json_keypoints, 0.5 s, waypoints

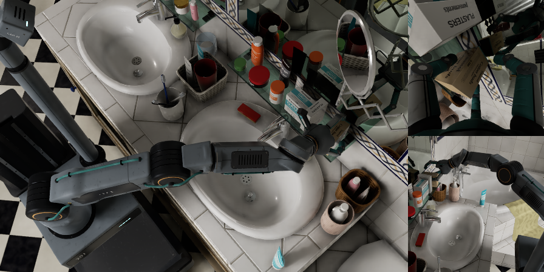R 427 779 292, -5 83 -56, 83 34 44, 76, tips 0 -47 146, 39 22 146, -41 23 147. Camera 696 187 1471, -39 21 -90, 62 78 -9
{"arm": {"points": [432.6, 680.0, 359.6, 387.0, 762.9, 271.4, 467.2, 795.8, 313.6], "thumb": [0.0, -46.9, 146.4], "index": [38.5, 22.3, 146.1], "middle": [-41.0, 23.4, 146.6]}}

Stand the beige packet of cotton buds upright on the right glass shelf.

{"arm": {"points": [437.8, 646.0, 393.8, 392.2, 728.9, 305.5, 472.3, 761.9, 347.8], "thumb": [0.0, -46.7, 146.4], "index": [39.0, 22.9, 145.9], "middle": [-40.5, 23.2, 146.5]}}
